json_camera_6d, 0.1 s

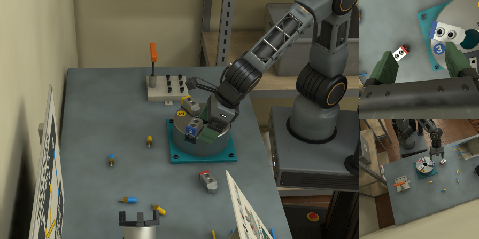R 73 20 1609, -46 69 56, 4 -62 79, 84. Base. Camera 1162, 5 -78 -63
{"arm": {"position": [0.073, 0.020, 1.609], "rotation": [-0.885, -0.389, -0.257, 0.042, -0.615, 0.787], "gripper": 0.084}, "base": [0.000, 0.000, 0.000]}

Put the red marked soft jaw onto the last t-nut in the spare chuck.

{"arm": {"position": [0.083, 0.036, 1.595], "rotation": [-0.890, -0.290, -0.352, -0.106, -0.620, 0.778], "gripper": 0.084}, "base": [0.000, 0.000, 0.000]}
